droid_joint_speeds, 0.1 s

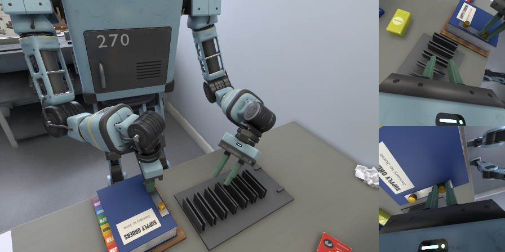R joints 36 0 -39 93 15 -111 132, 403 -39 816, 0 -1 -100, -100 0 0, 18. L joints 25 14 -6 99 53 -83 125, 476 160 849, 29 -65 -71, -92 -40 0, 30. Torso joints 495. Base. Camera 852 -145 1385, -71 35 -61, 39 92 7

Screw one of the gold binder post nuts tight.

[0.26, 0.34, -0.45, 0.02, 0.57, 0.14, -1.60, 0.70, 0.00, 0.00, 0.00, 0.00, 0.00, 0.00, 0.00, 0.73, 0.000, 0.000, 0.000, 0.00]
